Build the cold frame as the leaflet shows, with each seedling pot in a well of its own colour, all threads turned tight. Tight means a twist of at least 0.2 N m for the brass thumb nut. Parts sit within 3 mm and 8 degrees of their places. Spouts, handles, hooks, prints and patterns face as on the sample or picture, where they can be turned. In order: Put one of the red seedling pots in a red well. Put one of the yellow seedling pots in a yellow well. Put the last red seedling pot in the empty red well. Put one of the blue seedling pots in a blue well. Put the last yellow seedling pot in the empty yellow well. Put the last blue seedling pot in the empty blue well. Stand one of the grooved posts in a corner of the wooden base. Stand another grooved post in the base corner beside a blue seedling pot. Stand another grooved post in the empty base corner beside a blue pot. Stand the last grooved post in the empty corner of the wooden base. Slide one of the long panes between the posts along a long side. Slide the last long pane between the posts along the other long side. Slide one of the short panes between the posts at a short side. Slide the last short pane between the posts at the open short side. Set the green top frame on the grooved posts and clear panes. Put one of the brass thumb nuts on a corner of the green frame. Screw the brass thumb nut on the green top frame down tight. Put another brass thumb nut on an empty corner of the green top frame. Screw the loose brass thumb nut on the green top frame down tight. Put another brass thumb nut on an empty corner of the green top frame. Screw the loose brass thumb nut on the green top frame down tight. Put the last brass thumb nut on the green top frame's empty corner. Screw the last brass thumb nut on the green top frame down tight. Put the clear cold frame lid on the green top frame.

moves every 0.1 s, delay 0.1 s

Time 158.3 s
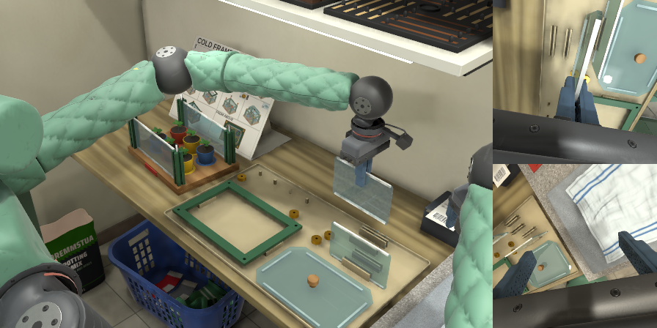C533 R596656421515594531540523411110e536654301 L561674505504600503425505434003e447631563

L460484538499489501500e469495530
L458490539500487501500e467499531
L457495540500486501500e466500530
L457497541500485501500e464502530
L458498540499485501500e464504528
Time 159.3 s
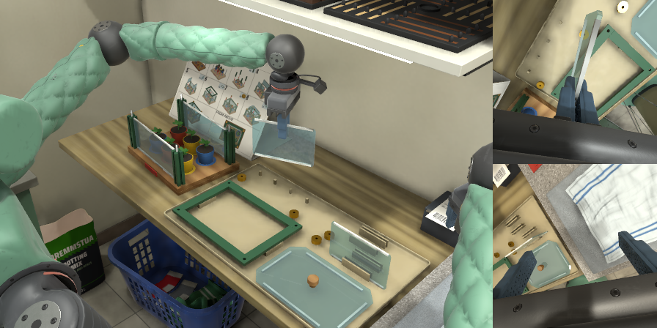C533 R596656421515594531540523411110e535654301 L518670546501600503468503405003e401628595

L459498540499485500500e460506518
L458499540500485500500e459506516
L457499541500485501500e458508515
L457498540500485501500e459508513
L458498540499485500500e458507511
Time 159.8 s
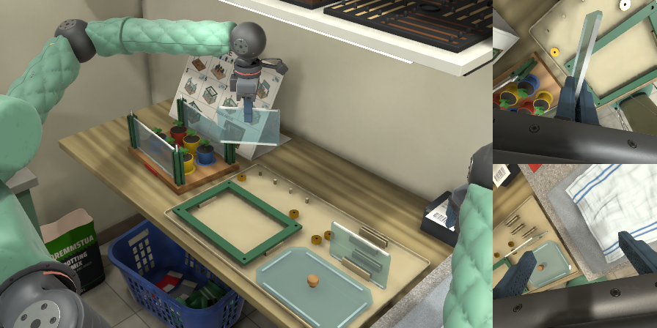C533 R596656421515594531540523411110e535654301 L496670567500600502495502400003e376631604

L459498540499485500500e459507509
L458498541500485500500e459509508
L458499539500485500500e461509506
L458499539500485500500e461508504
L458498540500485500500e462509503
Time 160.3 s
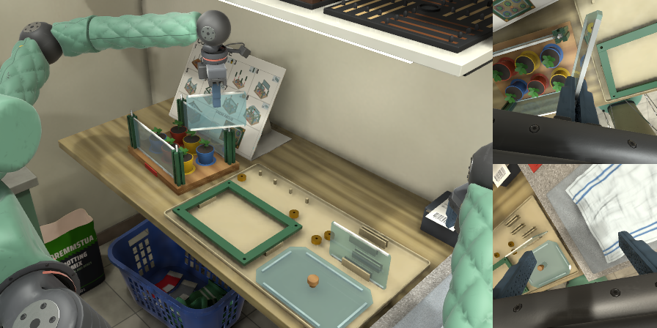C533 R596656421515594531540523411110e535654300 L475670587500600501522501403003e351634607

L458498540500485500500e463511502
L458499540499485500500e464509500
L459499540499486500500
L459499540500486500500
L458500540500486500500
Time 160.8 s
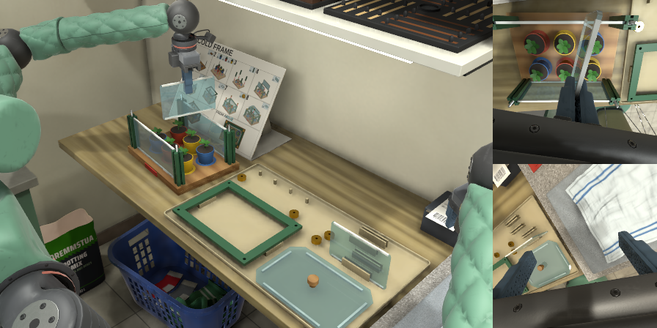C533 R596656421515594531540523411110e535654301 L453669608500600500547500412003e328640606

L458502540500487500500e468509496
L457503541500489500500
L459507538500493500500
L464511533500496500500
L475513524
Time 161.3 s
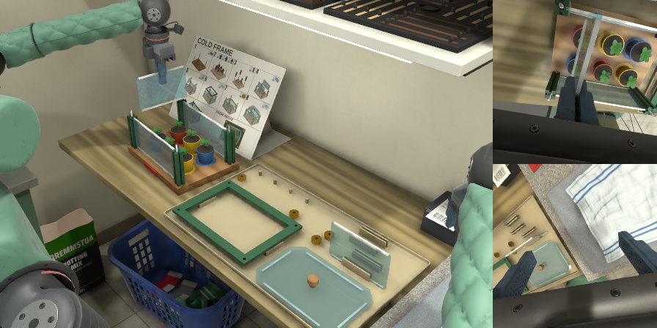C533 R596655421515594531540523411110e535654301 L432673628501600500561499421003e311646604

L485513514
L495508505
hold
L499498499
hold
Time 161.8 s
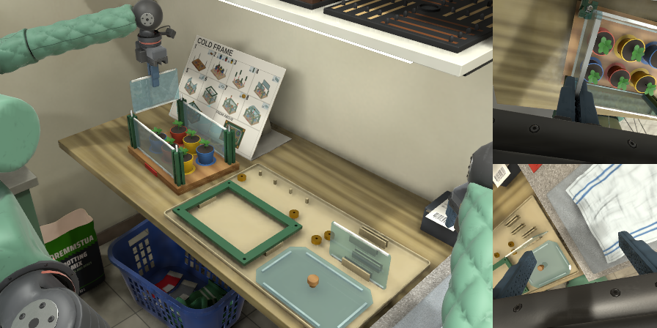C533 R596656422515594531540523411110e535654301 L429677632500600500562500421003e308649603

L498498499500499500500
hold
L500501500
L500504500
L500509499
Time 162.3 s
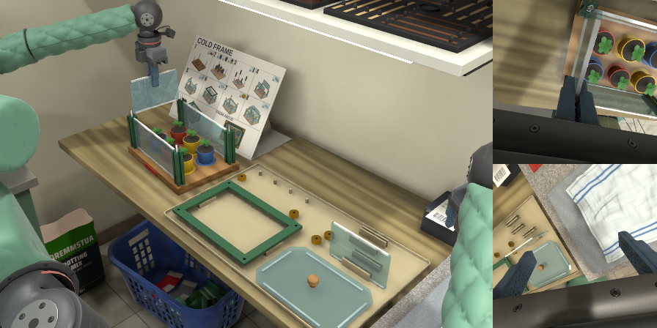C533 R596655421515594531540523411110e535654301 L429678632500600500562500422003e308649603

L499513499e503500501
L499520500
L499526500
L499532500
L499533500
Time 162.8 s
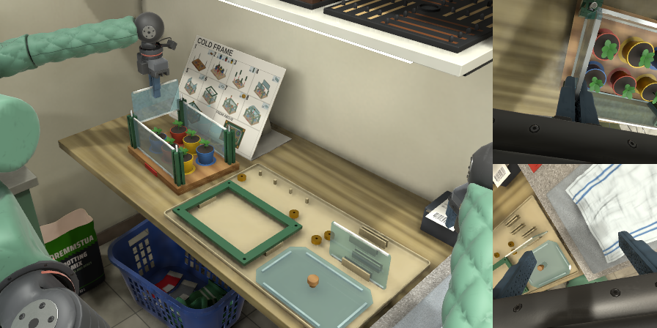C533 R596655421515594531540523411110e535654301 L429690632500600500562500422003e306652603

L499531499
L499530499
L499525499e505505502
L499517499e503500501
L499509499e506501502
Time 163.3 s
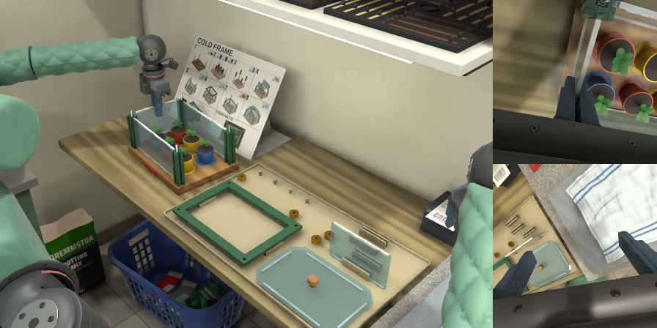C533 R596655422515594531540523411110e535654301 L429705632500600500562500422003e305655603

Le506500502
L499500500
hold
hold
L499499500500500500517
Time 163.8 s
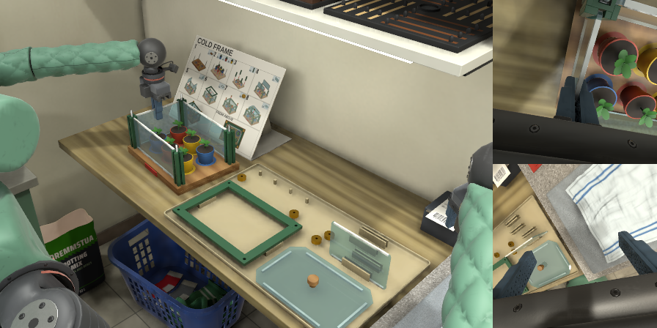C533 R596655421515594531540523411110e535654301 L429705632500600500562500422003e305655603

hold
hold
hold
L499493499
L499484499
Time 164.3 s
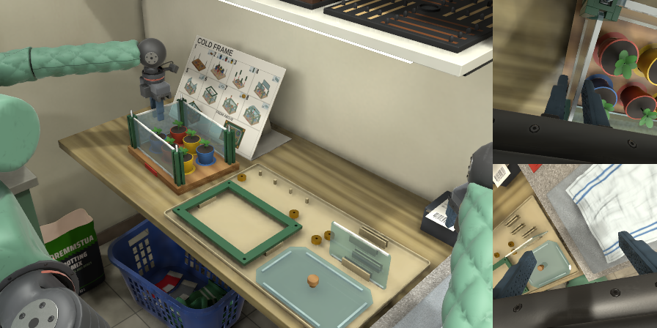C533 R596655421515594531540523411110e535654301 L429705632500600500562500422020e305655603

L500474498
L503466495
L511466487500501500500
L521470475500502500500
L530479465500504500500e531486507
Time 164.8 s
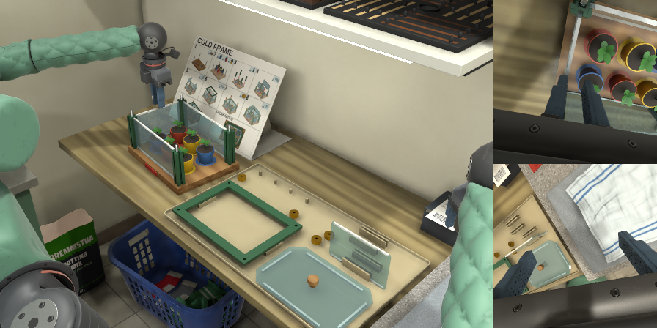C533 R596655421515594531540523411110e535654300 L434690626501600500561499421020e310651604

L534487460500506500500e534485507
L535493459500508500500
L536496458500511500500
L535499458500513500500
L535501459500514500500e543491505
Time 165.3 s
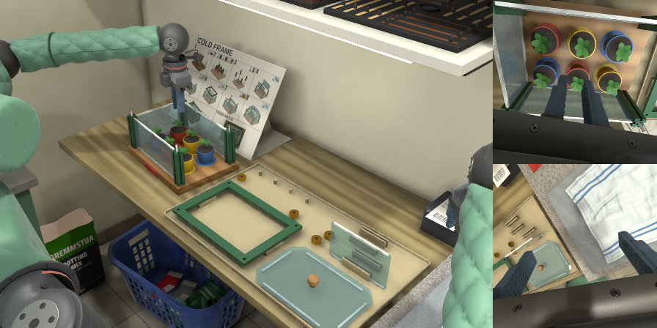C533 R596656421515594531540523411110e535654301 L453687605500600500547500412020e327646607

L535502459500514500500e544492504
L535501459500514500500e546493503
L535502459500513500500e545495502
L535502459500513499500e548495500
L535501459500514499500e549494498
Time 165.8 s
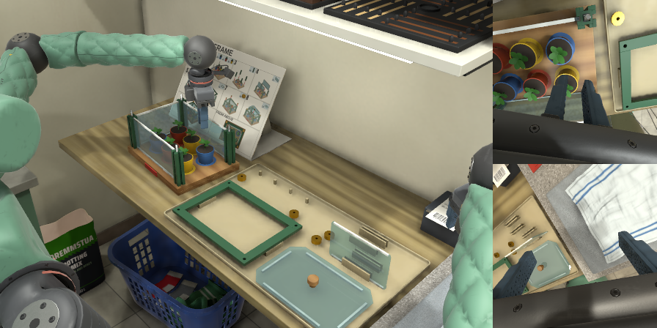C533 R596656421515594531540523411110e535654300 L473688584500600501524501403020e349641609

L535500459500514500500
L535501459500514500500
L536502458499514499500e552498493
L535502460499514499500e551498491
L535501459500514500500e553498489
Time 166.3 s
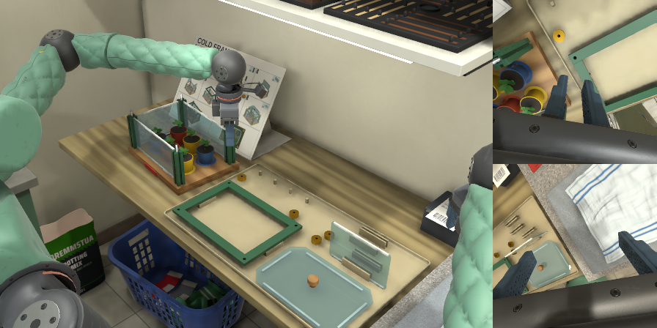C533 R596656421515594531540523411110e535654301 L492690563500600500499500400020e373638606

L535501459500514500500e554500487
L535501459500514499500e553501485
L535502458500514499500e552501483
L534501459500513499500e551502481
L536501458500514499500e553502478
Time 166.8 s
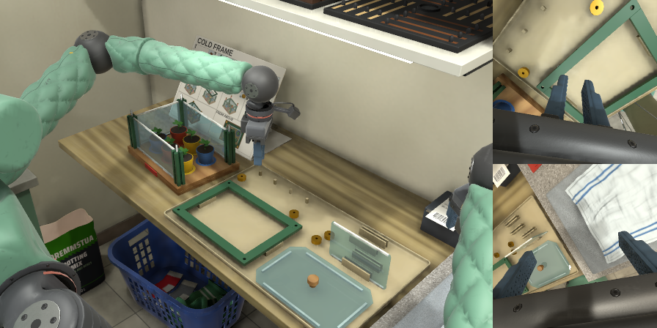C533 R596656421515594531540523411110e535654301 L512691541500600501474501404020e399637598

L535501459500514500500e552503476
L535501459500514500500e551504474
L535501459500514499500e550505472
L535501459500514499500e549506470
L535501459500514499500e548506468
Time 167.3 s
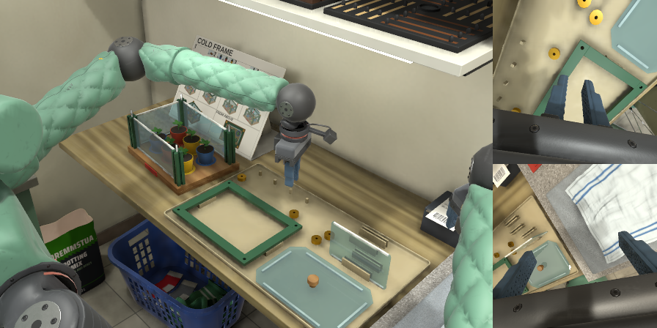C533 R596656421515594531540523411110e535654301 L532692519500600501450501414020e424637586

L535501460500513499500e547507466
L535501459500513499500e546508464
L535502458500513499500e545507461
L534502459500511499500
L534502460500508499500
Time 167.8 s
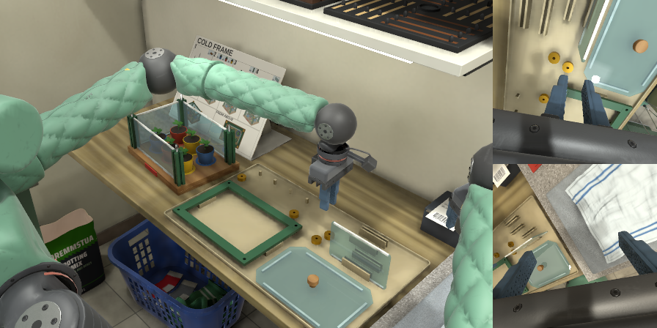C533 R596656421515594531540523411110e535654301 L553694496501600501430501428020e445639568

L533502461500506499500e539508457
L528503467
L519503477500502499500
L509502489
L502500496500500500500
